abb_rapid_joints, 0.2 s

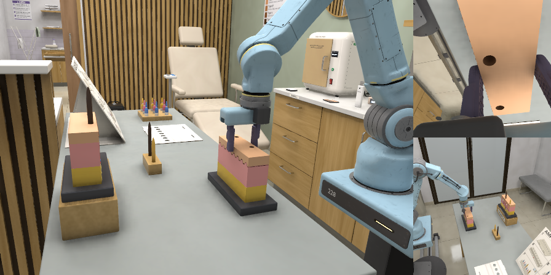R joints 16 19 17 118 -21 50 -98, 475 -18 124, 0 0 -100, 100 0 0, 49. Torso joints 503. Camera 832 620 360, -34 -89 -30, -94 35 3
MoveAbsJ [16.5,19.3,17.1,118.4,-21.3,50.3,-97.9], vmax, fine, tool0;
g_MoveTo 49.3;
Set_torso [503.4];

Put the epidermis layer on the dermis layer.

MoveAbsJ [16.4,19.5,17.0,118.6,-21.3,49.8,-97.6], vmax, fine, tool0;
g_MoveTo 41.8;
